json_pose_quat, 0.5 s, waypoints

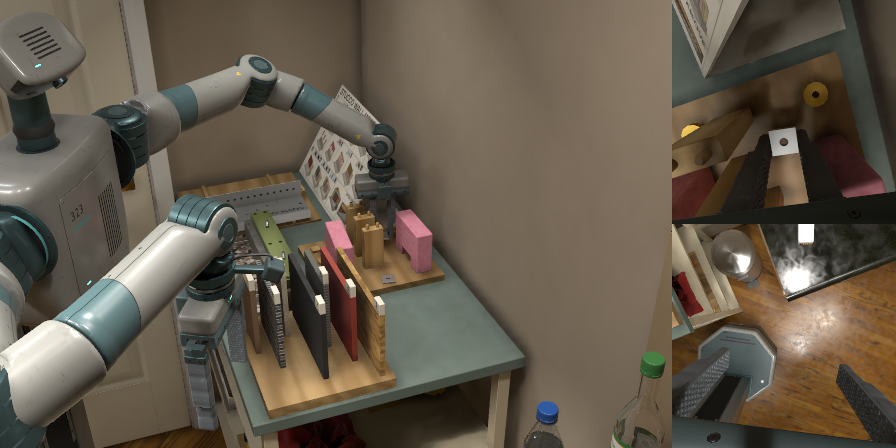R 440 -281 380, 0 0 -100, 0 -100 0, 128. L 521 687 56, 0 0 -100, 95 32 0, 31. Base. Camera 785 -1100 1146, -18 84 -51, 98 19 -4
{"right": {"position": [0.440, -0.281, 0.380], "rotation": [0.000, 1.000, 0.000, -0.001], "gripper": 0.128}, "left": {"position": [0.521, 0.687, 0.056], "rotation": [0.001, -0.582, -0.813, -0.002], "gripper": 0.031}, "base": [0.000, 0.000, 0.000]}

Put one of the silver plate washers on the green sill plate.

{"right": {"position": [0.439, -0.281, 0.380]}, "left": {"position": [0.511, 0.723, 0.268], "rotation": [-0.001, -0.565, -0.825, -0.002], "gripper": 0.000}}
